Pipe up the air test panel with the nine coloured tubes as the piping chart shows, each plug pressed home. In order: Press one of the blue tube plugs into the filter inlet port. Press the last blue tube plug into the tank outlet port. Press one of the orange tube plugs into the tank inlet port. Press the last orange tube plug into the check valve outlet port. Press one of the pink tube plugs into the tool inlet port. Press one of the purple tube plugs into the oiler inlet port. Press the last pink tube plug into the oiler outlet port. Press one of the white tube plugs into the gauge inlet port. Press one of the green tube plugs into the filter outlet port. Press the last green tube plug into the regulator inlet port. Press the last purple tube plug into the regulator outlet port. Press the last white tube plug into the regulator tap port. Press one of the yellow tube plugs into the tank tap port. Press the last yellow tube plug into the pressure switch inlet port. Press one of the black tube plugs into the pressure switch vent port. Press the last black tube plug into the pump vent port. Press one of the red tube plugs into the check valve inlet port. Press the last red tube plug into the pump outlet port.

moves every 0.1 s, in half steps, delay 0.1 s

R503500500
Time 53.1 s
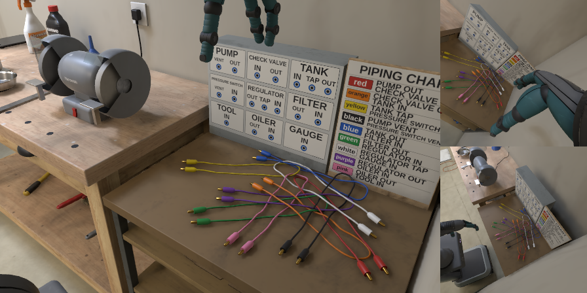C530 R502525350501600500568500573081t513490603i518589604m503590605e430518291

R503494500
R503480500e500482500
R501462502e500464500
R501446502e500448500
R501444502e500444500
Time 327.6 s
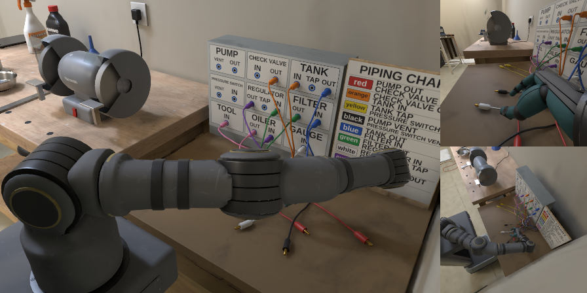C530 R528620396432571481464490593016t513519605i512559606m506536562e507570343

R424556496500474500500
R430552490500480500500e500506469
R439548486e498508463
R456540487
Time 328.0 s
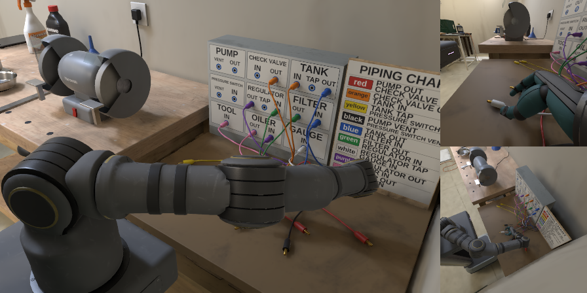C530 R516629395435571472453490587016t513519605i512559606m506536562e506571339

R469532489
R481522493
R490516495
R496510498
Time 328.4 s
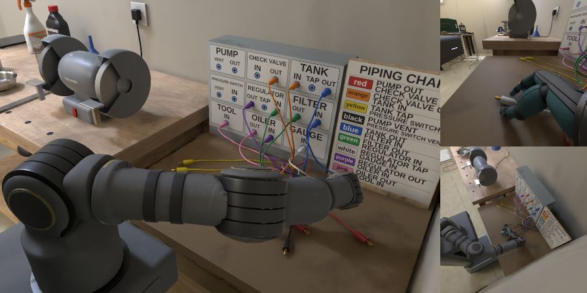C530 R512634393435571472452490587016t514520605i512559606m506536562e506572335

Rt498499500
hold
Rt495498500
Rt495497500
Rt495501500i500495500
Rt496504500i500493499
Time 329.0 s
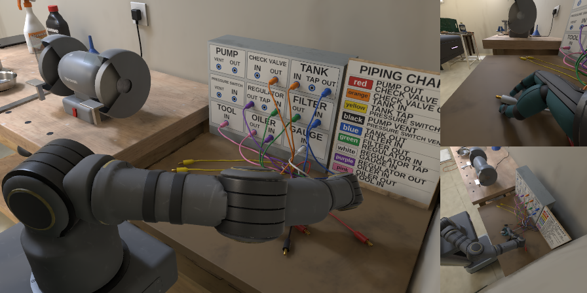C530 R512634393435571472452491587015t516521604i512559606m506536562e506572336

Rt497504500i501493499
Rt497504500i501493500
Rt496504500
Rt496504500i500496500
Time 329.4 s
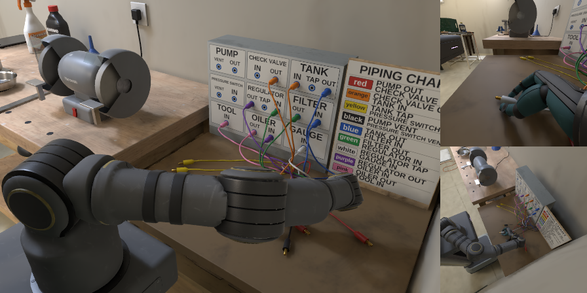C530 R512634393435571472452491587007t517524605i513551606m506536562e506572335

Rt496504500i501494500
Rt496505500i501494500
Rt496507498i501492497
Rt497515495i502486493m500500498
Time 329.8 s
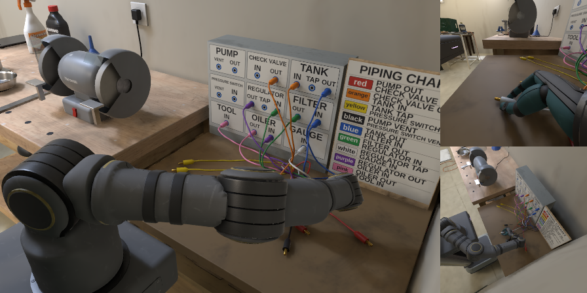C530 R512634393435571472452491587005t517525605i514548607m506536562e506572335

Rt498521491i503480489m500500497
Ri503482491
Rt498521492i503481491m500500497
Rm500500497
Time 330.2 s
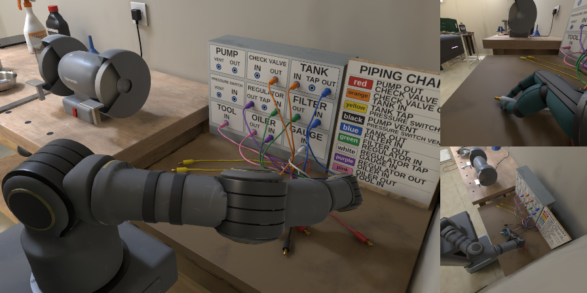C530 R511634393435571472452491587003t517527604i516547605m506536559e506572335

Ri501480491
hold
Rt499520493m500500497
R499496503
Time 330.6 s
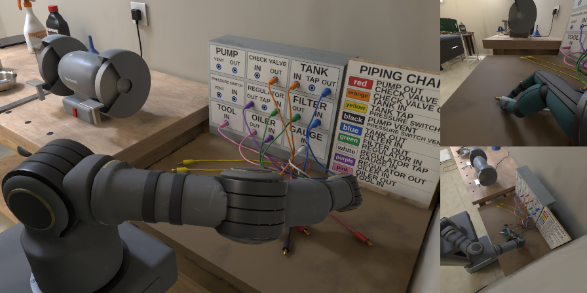C530 R511634393435571472452490587003t517526604i514547605m506536556e506572335

R498486504
R496472509
R494458516t499515495i503486494m500501499
R490450525t498510497i501491497
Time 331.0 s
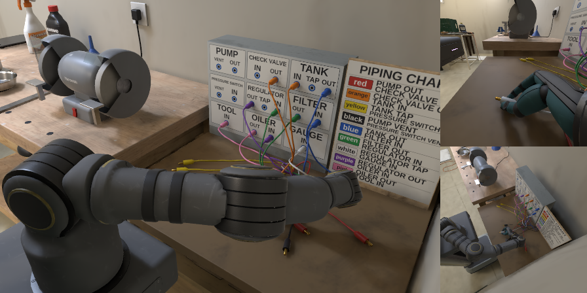C530 R511631394435571472452490587003t516526604i514547605m506537554e506569335

R485446533i501491497m500501499
R481446538t499510497
R480446539
R481446541498504501500
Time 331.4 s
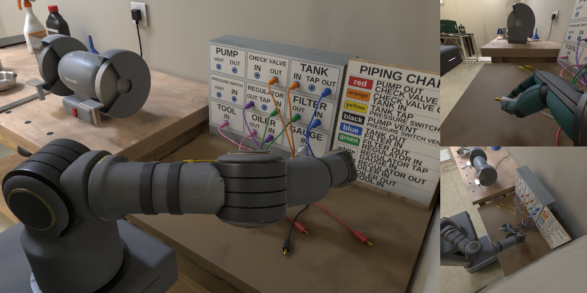C530 R508623399435571472452491587004t515526604i513548606m506538553e506566336

R482446540498512501500e496474493
R482452540500530500500e492474469
R484456538500546500500
R484464538499564498500t501511497i502489496
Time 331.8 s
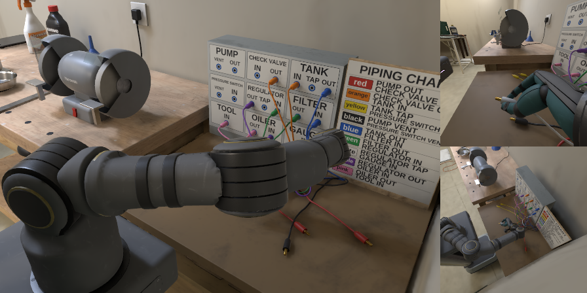C530 R505613407432571481464491593004t515526604i513548606m506538553e505559333

R487470539497576499500t502513496i503487495
R490476540497584499500t502515495i503485494
R491476541497586499500t502517494i503483493
R495476544497588499500t502519493i502481491
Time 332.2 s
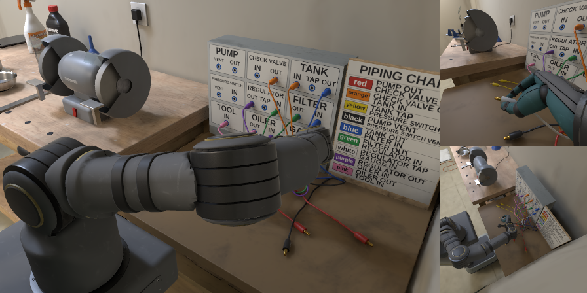C530 R503609415431571511509493599004t516527604i516547606m506538553e499550321

R497474544496588498500t502521492i501479490
R504472547497588499500
R508468547497586499500t503521492
R515466550497586499500i503480491
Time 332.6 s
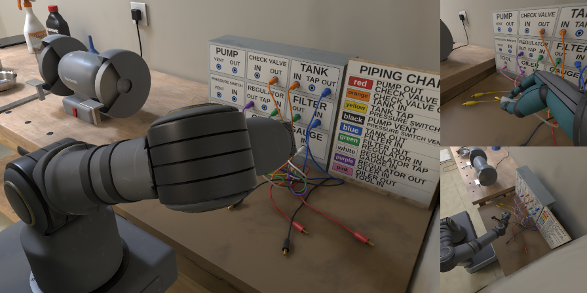C530 R503604424444572542556495583003t516527604i514547605m506538553e491539316

R519464549497588499500
R521462548496588500500
R521462548496588500500
R514464545497588502500
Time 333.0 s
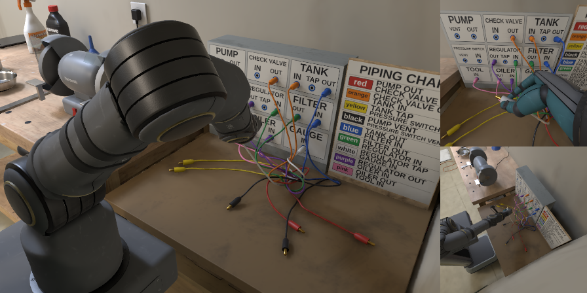C530 R507597433471573562589497545003t518527604i513547606m506538553e482522327

R508466542498588501500
R501470539500588500500e413442624
R497474540499588498500e456478606
R497490547498586501500
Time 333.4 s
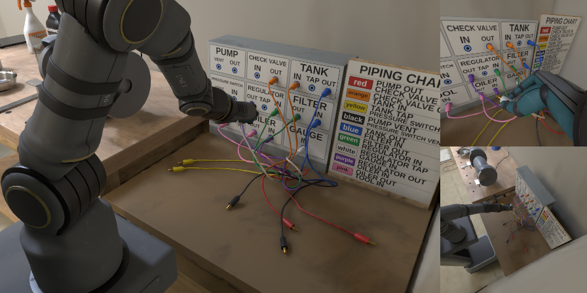C530 R509592440504573569600498496003t518528604i513547606m506538553e468511348

R499510558498586504500t500519493
R508532573496578505500
R517544584495568503500
R531542582496550500500
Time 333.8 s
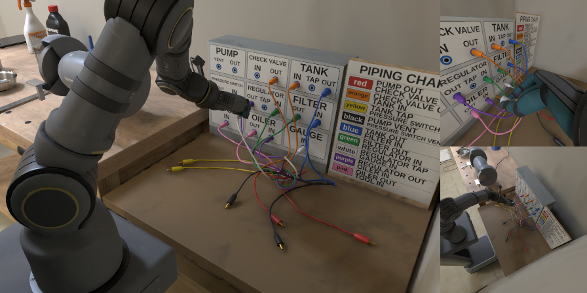C530 R511595451532574560588501452003t518528604i513547606m506538553e479522367

R539530573497532499500
R542516556499516498500
R541506538500506500500
R532500525500502500500
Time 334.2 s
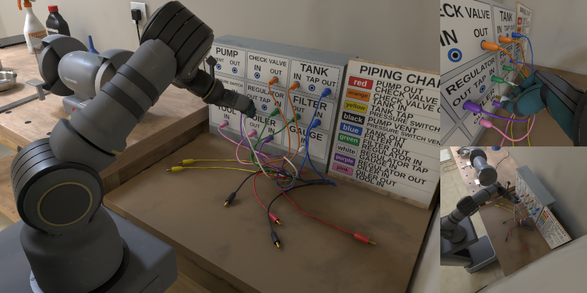C530 R518599461540575553580500440003t518528604i513547606m506538553e481533380

R520498513t499513496i503485494
R511498507t498508498i502490497
Ri501490496
hold
